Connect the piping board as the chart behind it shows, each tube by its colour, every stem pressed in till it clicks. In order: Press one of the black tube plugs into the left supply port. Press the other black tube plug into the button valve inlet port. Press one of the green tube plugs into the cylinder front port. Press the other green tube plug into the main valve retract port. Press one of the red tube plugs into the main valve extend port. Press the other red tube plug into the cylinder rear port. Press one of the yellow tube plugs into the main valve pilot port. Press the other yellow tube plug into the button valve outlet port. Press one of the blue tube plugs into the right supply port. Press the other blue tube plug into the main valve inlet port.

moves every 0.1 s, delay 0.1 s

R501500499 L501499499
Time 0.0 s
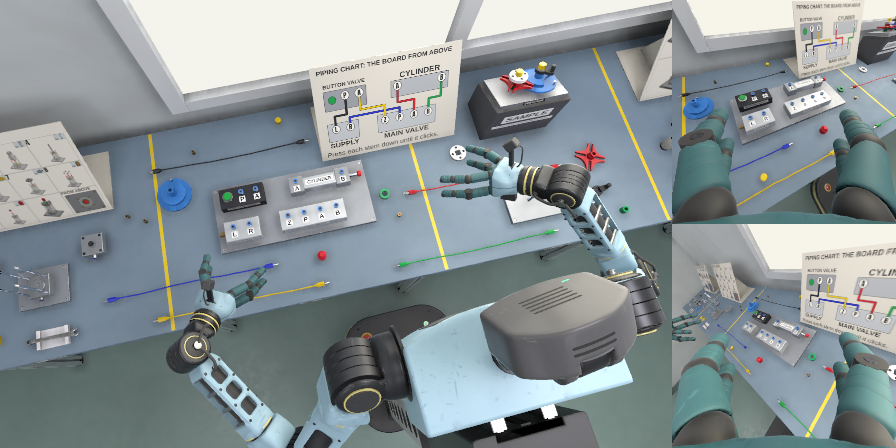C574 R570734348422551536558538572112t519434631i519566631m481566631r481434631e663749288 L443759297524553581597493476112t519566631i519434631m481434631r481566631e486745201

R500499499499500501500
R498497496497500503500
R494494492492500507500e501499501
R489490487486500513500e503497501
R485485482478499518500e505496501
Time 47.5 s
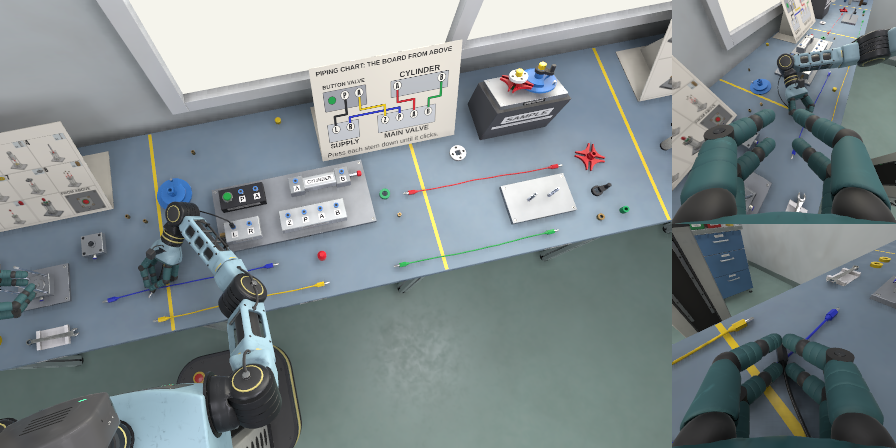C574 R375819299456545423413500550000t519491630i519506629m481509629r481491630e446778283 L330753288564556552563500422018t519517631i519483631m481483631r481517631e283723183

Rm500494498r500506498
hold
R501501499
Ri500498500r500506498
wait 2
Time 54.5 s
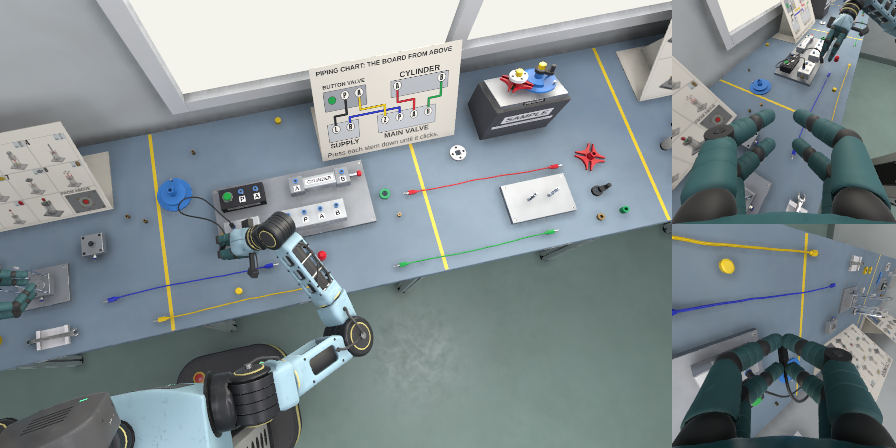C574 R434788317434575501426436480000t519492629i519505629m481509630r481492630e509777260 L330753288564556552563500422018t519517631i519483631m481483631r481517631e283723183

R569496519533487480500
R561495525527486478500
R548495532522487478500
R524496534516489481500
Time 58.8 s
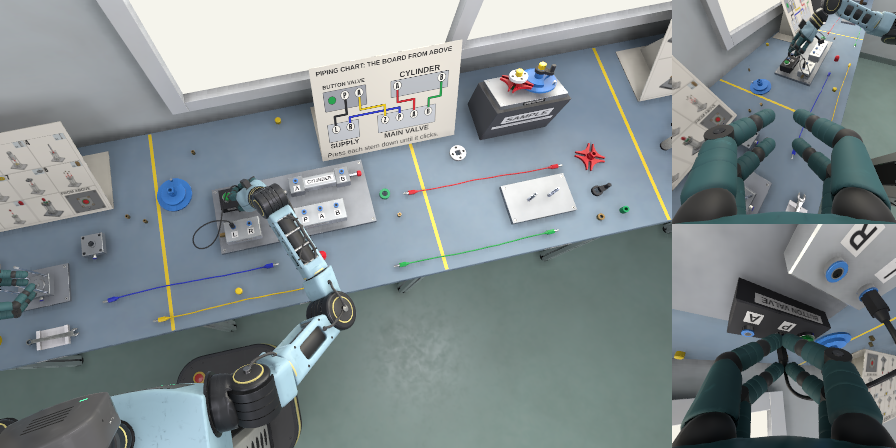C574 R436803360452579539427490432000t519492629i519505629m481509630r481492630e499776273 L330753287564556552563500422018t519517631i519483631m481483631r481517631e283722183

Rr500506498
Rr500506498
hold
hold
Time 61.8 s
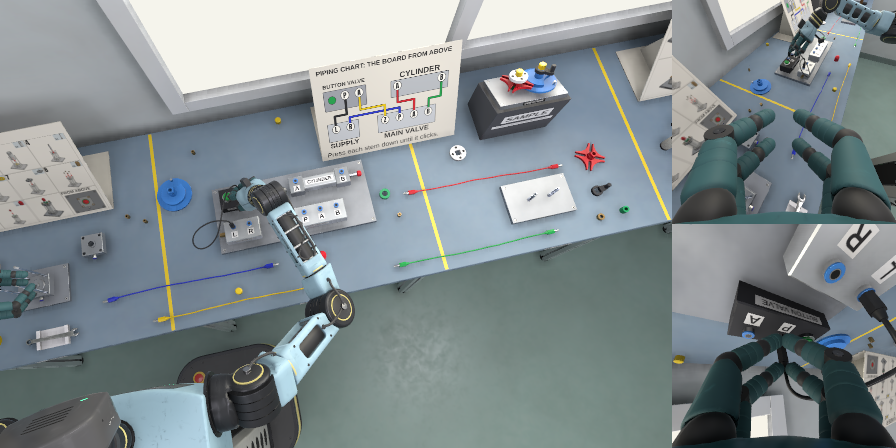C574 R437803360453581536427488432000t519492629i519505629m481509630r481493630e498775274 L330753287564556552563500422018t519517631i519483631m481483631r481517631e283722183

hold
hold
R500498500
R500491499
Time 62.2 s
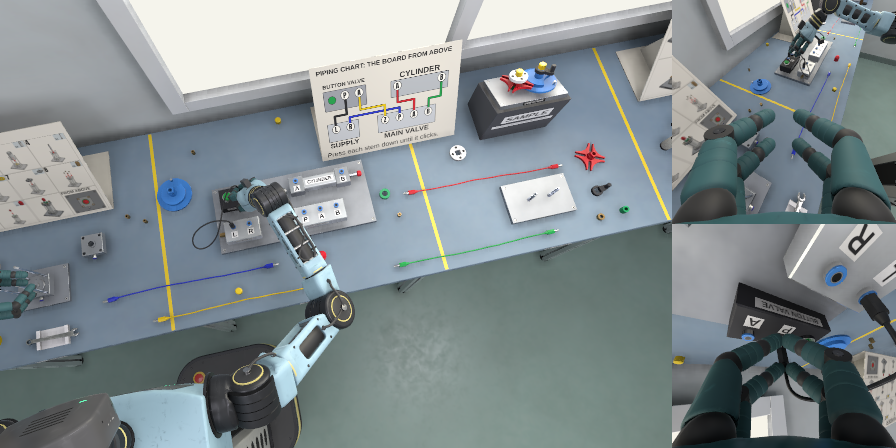C574 R437803360453581536427488432000t519492629i519505629m481509630r481493630e498775274 L330753287564556552563500422018t519517631i519483631m481483631r481517631e283723183

R500481499
R501475499m500493498
R501480499t500503499i500497498m500494498r500505497
Rt500504499i500495498m500493497r500507497
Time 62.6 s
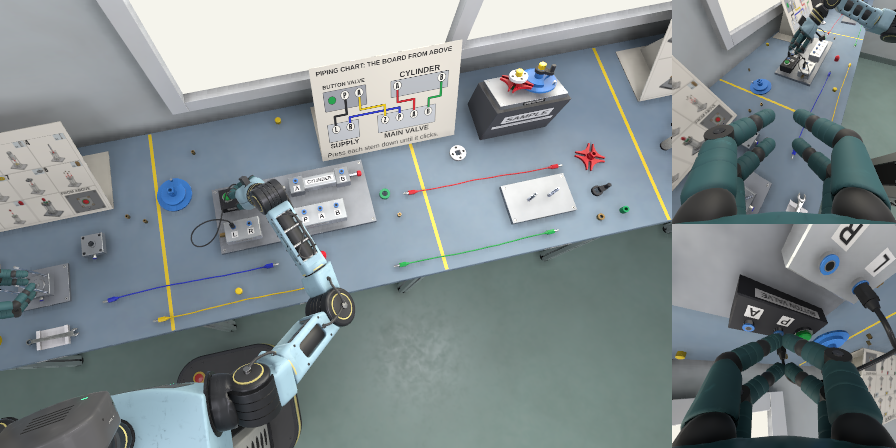C574 R437798360454581536427488432000t519492629i519505629m481507629r481494630e499774276 L330753288564556552563500422018t519517631i519483631m481483631r481517631e283723183

Rt500501501i500500502m500498501r500502501
Rt500501502r500501502
Rt500502501i500499501m500498501r500502501
Rt500505500i500496500m500496500r500505500
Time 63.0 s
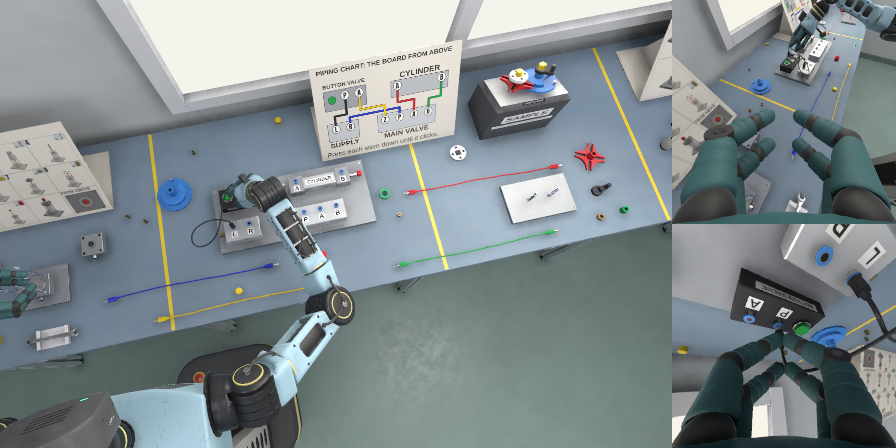C574 R437796360454581536427488432000t519492632i519506631m481507631r481494632e499773276 L330753288564556552563500422018t519517631i519483631m481483631r481517631e283723183

R501500498500500499500t500493500i500509500m500508500r500492500
R503504496499499496500r500491499
R504507495498499492500
R503511496497499489500
R501512499497500488500
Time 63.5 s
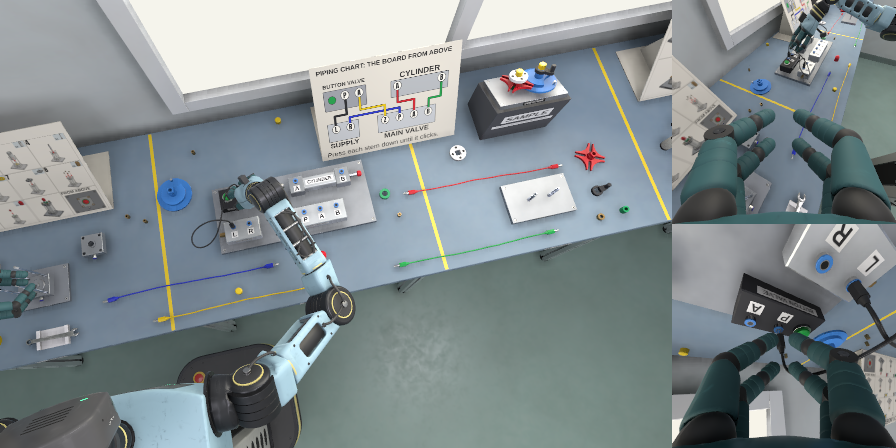C574 R437797359457583535427491432011t519486631i519514631m481514631r481487631e499772277 L330753288564556552563500422018t519517631i519483631m481483631r481517631e283723183

R498511501497500489500
R496508503498500491500
R496506503
R498503502500500497500
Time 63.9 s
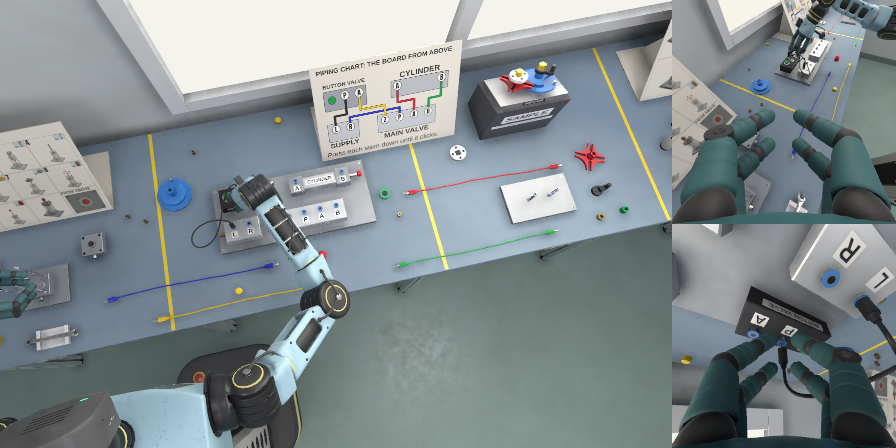C574 R437802360469590531427498432014t519485631i519515631m481515631r481485631e494771281 L330753288564556552563500422018t519517631i519483631m481483631r481517631e283722183

R499501501
hold
hold
Rt500506500i500495500m500495500r500505500
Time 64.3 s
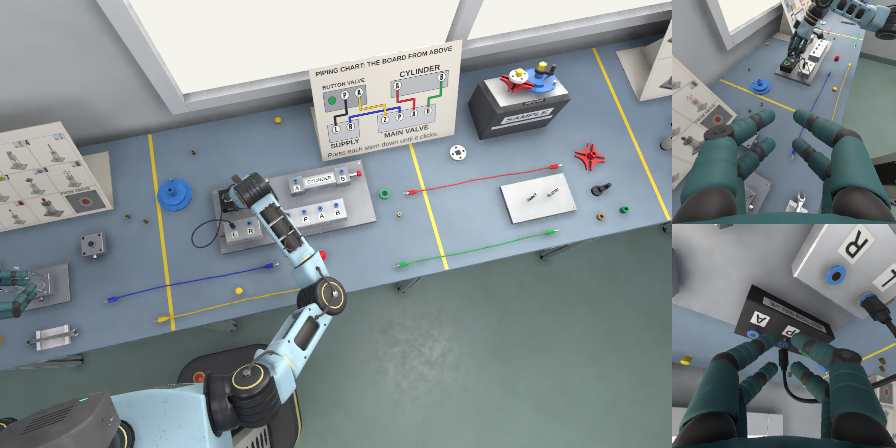C574 R437802360471590531427500432014t519485631i519515631m481515631r481485631e493771281 L330753288564556552563500422018t519517631i519483631m481483631r481517631e283722183

hold
Rt500506500i500495500m500494500
Rt500506500i500495500m500494500r500505500
Rt500506500i500495500m500494500r500505500
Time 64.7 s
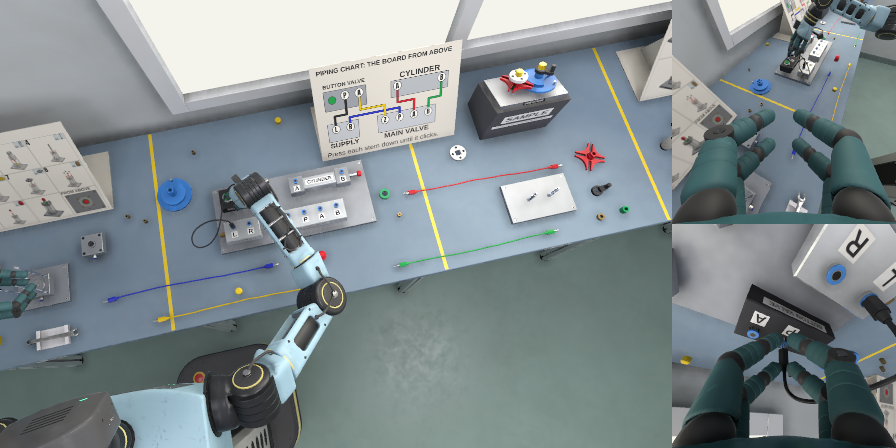C574 R436802360471590531427500432001t519492632i519510631m481510632r481489631e493771281 L330753288564556552563500422018t519517631i519483631m481483631r481517631e283722183

Rt500506500i500495500m500499500r500499500
Rt500506499i500495500m500500499r500499499
Rt500505499i500493499r500500499
Ri500492499
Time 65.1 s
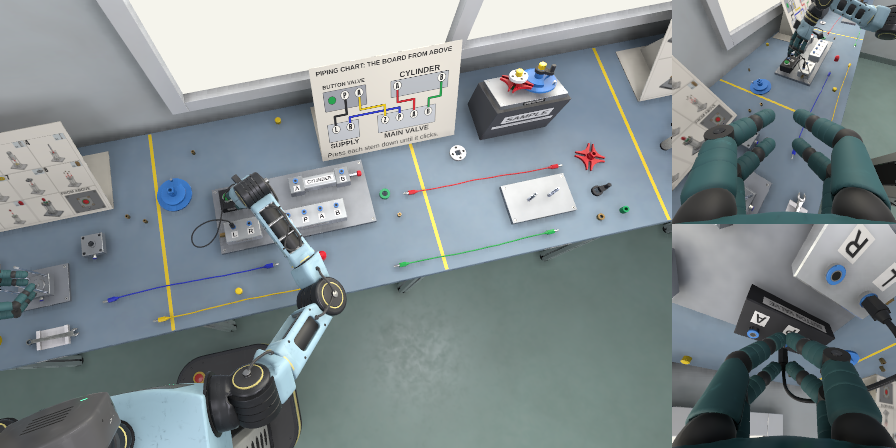C574 R437802360471590531427500432000t519496633i519509633m481510632r481489631e493771281 L330753288564556552563500422018t519517631i519483631m481483631r481517631e283723183

Rt500505498i500494497m500496498r500503499
Rt500509496i500489495m500490497r500508497
Rt500512494i500484492m500486494r500513495
Rr500512495
R501502499
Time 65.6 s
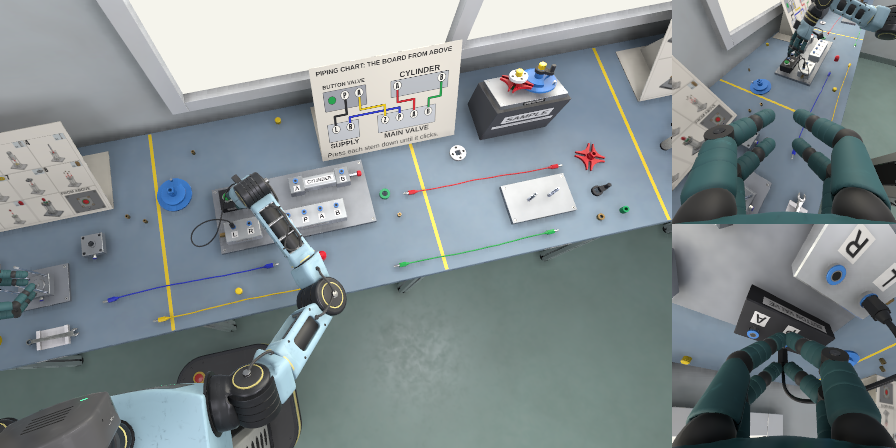C574 R437802360471590531427500432000t519497632i519508633m481507631r481490631e493771281 L330753288564556552563500422018t519517631i519483631m481483631r481517631e283723183

R500506499
R500510499
R500512500
R500512500
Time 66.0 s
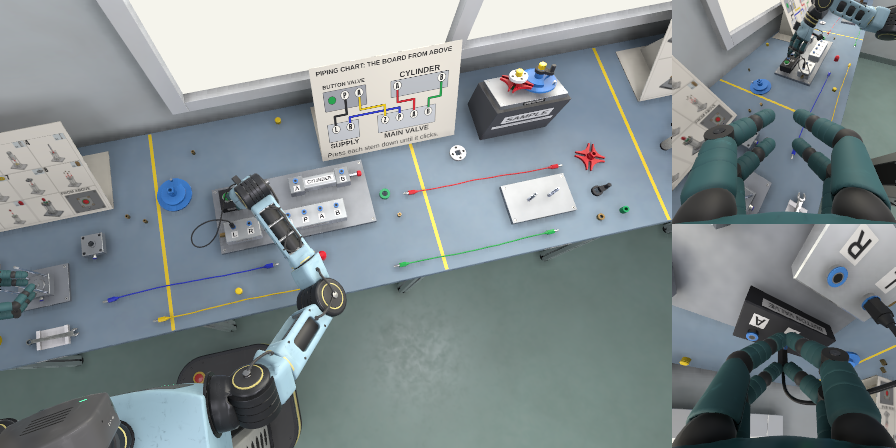C574 R436804360470590532427500432000t519497632i519508633m481507630r481491630e494772281 L330753287564556552563500422018t519517631i519483631m481483631r481517631e283722183

R500513501
R500513501
hold
R499511501
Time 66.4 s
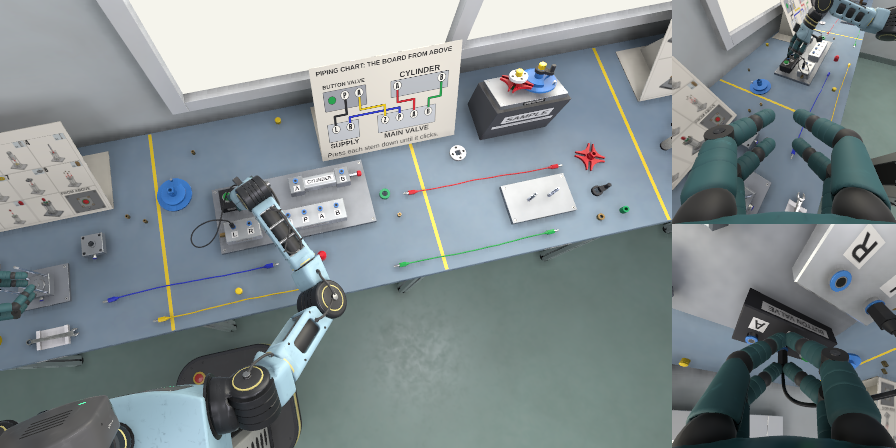C574 R437805360470590532427500432000t519497632i519508633m481507630r481490630e494772280 L330753287564556552563500422018t519517631i519483631m481483631r481517631e283723183

hold
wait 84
R500502500499500500500t500510495i500485493r500511496
R500497499t500503497i500492495m500496498r500505498
R500497499500500500500t500492498i500503497m500505500r500497500
